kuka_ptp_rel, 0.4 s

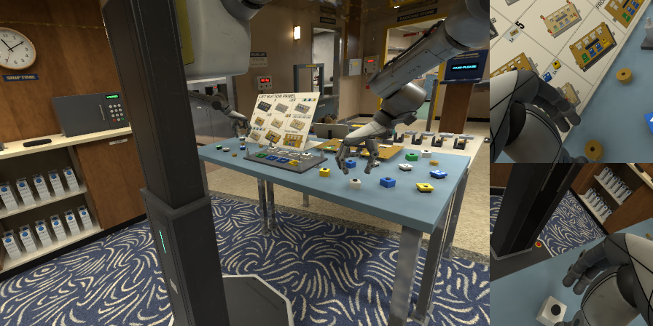R joints 21 76 -59 121 98 -56 -86, 333 -334 911, 0 0 -100, -48 88 0, 43, tips 14 21 134, 26 80 135, 7 80 136, -11 44 72. L joints 4 66 -39 112 43 -34 15, 496 391 910, 0 0 -100, -87 50 0, 39, tips 14 -24 134, 26 -78 135, 7 -79 135, -11 -44 72. Torso joints 918. Base. Camera -352 -622 1196, 61 72 -33, 74 -66 -9

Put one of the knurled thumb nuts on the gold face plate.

R: PTP_REL {A1 -1.26, A2 -3.23, A3 -1.25, A4 -3.76, A5 -2.24, A6 1.06, A7 -1.80}
R: GRIP(19.7)
R: SET_thumb({thumb_x 2.2, thumb_y 12.6, thumb_z 0.1})
R: SET_index({index_x 0.0, index_y -11.8, index_z 0.0})
R: SET_middle({middle_x 0.0, middle_y -13.1, middle_z 0.1})
L: PTP_REL {A1 0.25, A2 -3.85, A3 -1.78, A4 -5.01, A5 -1.43, A6 2.22, A7 -2.10}
L: GRIP(17.9)
L: SET_thumb({thumb_x 2.3, thumb_y -10.8, thumb_z 1.0})
L: SET_index({index_x 0.0, index_y 11.8, index_z 0.0})
L: SET_middle({middle_x 0.0, middle_y 12.0, middle_z 0.0})
